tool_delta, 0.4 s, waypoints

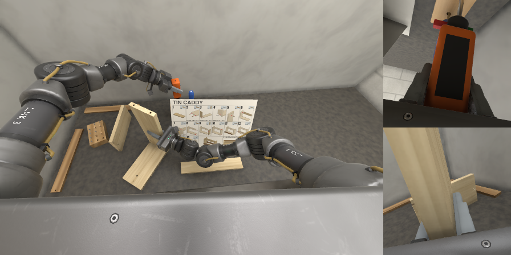R -194 584 345, -88 1 47, 47 0 88, 18. L -69 539 589, 74 65 20, -25 -1 97, 42. Base. Camera 765, 0 85 53, 100 0 0

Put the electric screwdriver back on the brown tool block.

R499500500500500501482 L508500506500501500490 B500500500
